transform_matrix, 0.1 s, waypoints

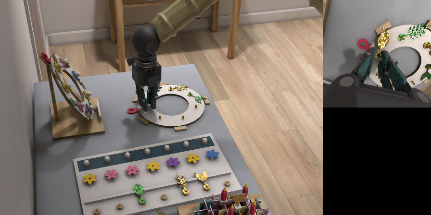R 783 -346 40, 0 -1 -100, -85 -52 1, 17. Camera 617 842 961, 8 -78 -62, -99 -11 1
matrix: 0.524 -0.852 0.000 0.783 -0.852 -0.524 -0.010 -0.346 0.009 0.005 -1.000 0.040; gripper: 0.017

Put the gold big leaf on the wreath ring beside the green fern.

matrix: 0.524 -0.852 0.000 0.783 -0.852 -0.524 -0.010 -0.346 0.009 0.005 -1.000 0.036; gripper: 0.013
